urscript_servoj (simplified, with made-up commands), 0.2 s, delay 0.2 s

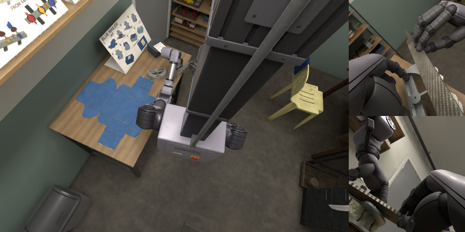R joints 37 -7 48 126 -59 -120, 677 59 865, 60 79 -10, 6 8 100, 0, tips 16 39 124, 21 53 125, 5 54 125, -12 55 121, -29 50 109. L joints 41 -7 85 12 -93 -25, 651 166 855, 1 0 -100, -84 54 -1, 55, tips 18 1 124, 25 -96 125, 5 -43 74, -11 -40 66, -27 -37 60. Torso joints 317. Base. Camera -300 98 1940, 43 -1 -90, 20 -97 10
right: servoj([0.6393, -0.1199, 0.8416, 2.1979, -1.0236, -2.0860])
right: rq_move(255)
right: set_thumb([0.016, 0.039, 0.124])
right: set_index([0.021, 0.053, 0.125])
right: set_middle([0.005, 0.054, 0.125])
right: set_ring([-0.012, 0.055, 0.121])
right: set_little([-0.029, 0.050, 0.109])
left: servoj([0.7221, -0.1201, 1.4911, 0.2135, -1.6278, -0.4388])
left: rq_move(108)
left: set_thumb([0.018, 0.001, 0.124])
left: set_index([0.025, -0.096, 0.125])
left: set_middle([0.005, -0.043, 0.074])
left: set_ring([-0.011, -0.040, 0.066])
left: set_little([-0.027, -0.037, 0.060])
set_torso([0.317])
set_base([0.000, 0.000, 0.0000])

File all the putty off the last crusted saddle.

right: servoj([0.5730, -0.1437, 0.9201, 2.1705, -1.0066, -2.0733])
right: set_thumb([0.025, 0.074, 0.104])
right: set_index([0.020, 0.036, 0.117])
right: set_middle([0.005, 0.040, 0.117])
right: set_ring([-0.012, 0.051, 0.119])
left: servoj([0.6934, -0.1205, 1.5086, 0.2162, -1.6106, -0.4376])
left: rq_move(38)
left: set_thumb([0.017, 0.017, 0.120])
left: set_index([0.027, -0.116, 0.120])
left: set_little([-0.027, -0.038, 0.059])
set_base([0.000, 0.000, -0.0001])
